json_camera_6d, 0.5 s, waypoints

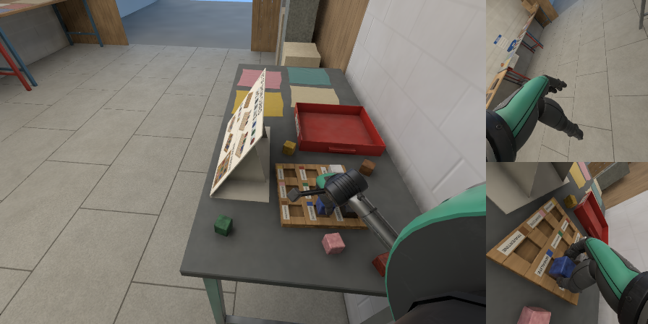R 240 118 656, 25 71 66, 2 -69 72, 34, tips 15 18 124, 24 67 125, 7 67 125, -10 43 56, -22 42 51. L -581 95 237, -1 72 69, 42 63 -65, 96, tips 15 12 123, 21 -106 124, 4 -106 125, -13 -107 122, -28 -104 102. Base. Head -25 42. Camera 593, 1 -72 -69
{"right": {"position": [0.240, 0.118, 0.656], "rotation": [-0.968, 0.165, 0.189, 0.024, -0.689, 0.724], "gripper": 0.034, "thumb": [0.015, 0.018, 0.124], "index": [0.024, 0.067, 0.125], "middle": [0.007, 0.067, 0.125], "ring": [-0.010, 0.043, 0.056], "little": [-0.022, 0.042, 0.051]}, "left": {"position": [-0.581, 0.095, 0.237], "rotation": [0.907, -0.283, 0.313, 0.421, 0.631, -0.651], "gripper": 0.096, "thumb": [0.015, 0.012, 0.123], "index": [0.021, -0.106, 0.124], "middle": [0.004, -0.106, 0.125], "ring": [-0.013, -0.107, 0.122], "little": [-0.028, -0.104, 0.102]}, "base": [0.000, 0.000, 0.000], "head": [-0.437, 0.733]}

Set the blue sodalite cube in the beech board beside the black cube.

{"right": {"position": [0.240, 0.121, 0.658], "rotation": [-0.966, 0.170, 0.195, 0.024, -0.691, 0.723], "gripper": 0.019, "thumb": [0.017, 0.048, 0.116], "index": [0.022, 0.051, 0.120], "middle": [0.005, 0.052, 0.120], "ring": [-0.010, 0.043, 0.055], "little": [-0.022, 0.042, 0.051]}, "left": {"position": [-0.582, 0.095, 0.238], "rotation": [0.907, -0.283, 0.313, 0.422, 0.631, -0.651], "gripper": 0.096, "thumb": [0.015, 0.012, 0.123], "index": [0.021, -0.106, 0.124], "middle": [0.004, -0.106, 0.125], "ring": [-0.013, -0.107, 0.122], "little": [-0.028, -0.104, 0.102]}, "base": [0.000, 0.000, 0.000], "head": [-0.437, 0.733]}
